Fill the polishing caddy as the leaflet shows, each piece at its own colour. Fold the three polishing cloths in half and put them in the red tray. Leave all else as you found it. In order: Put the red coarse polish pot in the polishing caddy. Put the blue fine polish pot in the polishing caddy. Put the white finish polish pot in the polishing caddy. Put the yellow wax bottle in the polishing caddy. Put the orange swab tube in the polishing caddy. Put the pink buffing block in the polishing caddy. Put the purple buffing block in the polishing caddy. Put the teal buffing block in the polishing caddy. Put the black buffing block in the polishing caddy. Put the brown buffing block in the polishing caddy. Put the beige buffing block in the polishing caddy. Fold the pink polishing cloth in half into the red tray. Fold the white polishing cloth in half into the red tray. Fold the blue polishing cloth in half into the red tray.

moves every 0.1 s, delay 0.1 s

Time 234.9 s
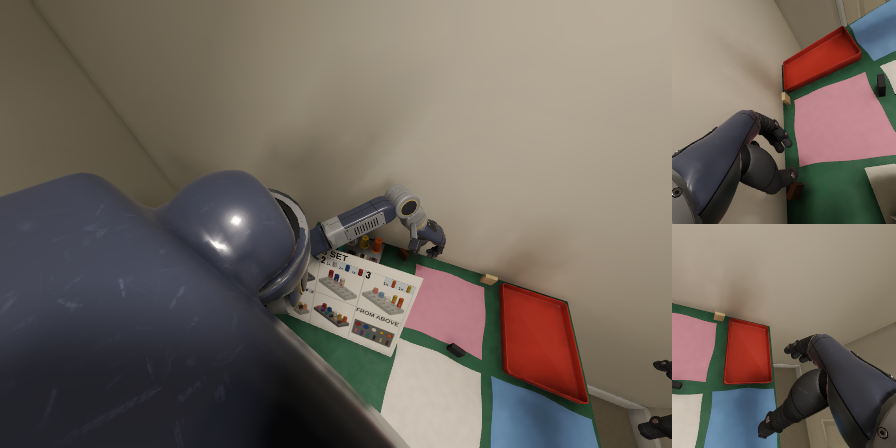C552 R620606250500600500579500562096t515488623i521606624m504606625r487607622l472604602e596601171 L570651338499600500400499502027t515474625i524432625m506432625r490459566l479461560e472621321 E552552

L526501473500485499500
L525501468500485499500
L522501465501485500500
L520502464500485500500
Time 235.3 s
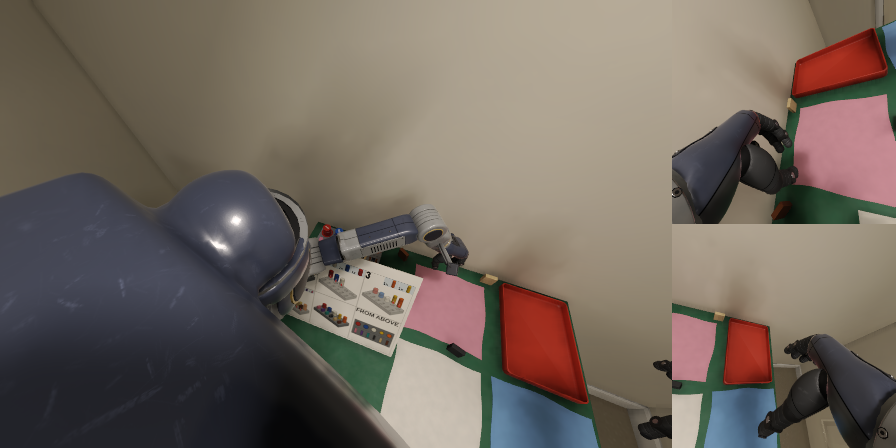C552 R620606250500600500579500562096t515488623i521606624m504606625r487607622l472604602e596601171 L580652327500600500402499482027t515474625i524432625m506432625r490459566l479461560e479623319 E552552

L518502464500486499500
L515503465500486500500e521500494
L512504466500486500500e521498495
L510504469500487500500
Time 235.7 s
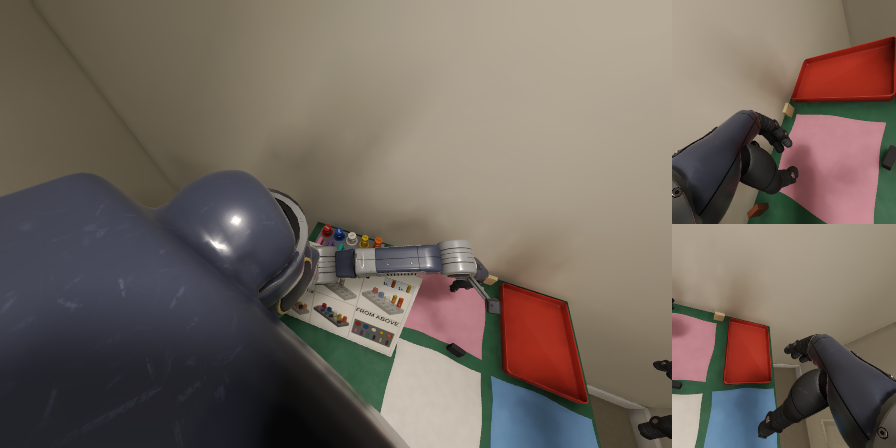C552 R620606250500600500579500562096t515488623i521606624m504606625r487607622l472604602e596601171 L587653311499600500408499461027t515474625i524432625m506432625r490459566l479461560e488624315 E552552

L507504472500488500500
L504504475500488499500
L502506477500490499500
L501509479500491500500
